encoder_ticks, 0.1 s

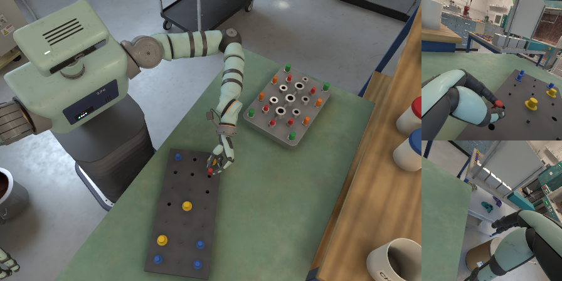R joints 155 95 -93 103 -123 116 -169, 508 -324 334, 0 0 -100, 98 -21 0, 81, tips 13 -10 103, 18 89 104, 3 90 105. L joints 56 82 -42 119 88 -23 77, 561 148 68, -2 -87 -49, -100 2 1, 1, tips 13 -30 104, 14 -51 105, 6 -38 53. Torso joints 102. Base. Camera 845 -125 908, -37 35 -86, 68 74 1
3815,3128,987,3223,649,3371,125,81,13,-10,103,18,89,104,3,90,105,2691,2979,1574,3402,3054,1792,2926,1,13,-30,104,14,-51,105,6,-38,53,102,0,0,2048

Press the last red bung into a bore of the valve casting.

3815,3128,987,3224,649,3372,125,81,13,-10,103,18,89,104,3,90,105,2683,2975,1574,3401,3044,1801,2926,0,13,-34,103,14,-47,104,6,-38,55,102,0,0,2048
